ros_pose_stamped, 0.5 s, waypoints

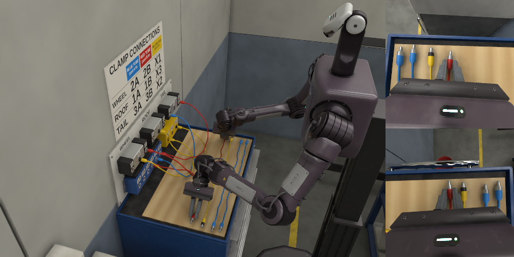R 477 -269 22, 2 -50 -87, -100 -4 0, 12. L 489 268 22, 4 58 -82, 100 -8 0, 12. Base. Camera 233 1131 1085, 23 -78 -58, -96 -29 0
right_pose: {position: {x: 0.4767, y: -0.2689, z: 0.0219}, orientation: {x: 0.695, y: -0.670, z: 0.188, w: 0.178}}
right_gripper: {position: 0.0124}
left_pose: {position: {x: 0.4888, y: 0.2685, z: 0.0217}, orientation: {x: -0.700, y: -0.647, z: -0.222, w: 0.206}}
left_gripper: {position: 0.0123}
base: {forward: 0.0000, left: 0.0000, turn_left: 0.000}

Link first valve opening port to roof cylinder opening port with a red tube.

right_pose: {position: {x: 0.5180, y: -0.1768, z: 0.1422}, orientation: {x: 0.859, y: -0.442, z: 0.231, w: 0.118}}
right_gripper: {position: 0.0000}
left_pose: {position: {x: 0.4990, y: 0.2300, z: 0.0845}, orientation: {x: -0.854, y: -0.424, z: -0.271, w: 0.134}}
left_gripper: {position: 0.0002}
base: {forward: 0.0002, left: 0.0000, turn_left: 0.000}
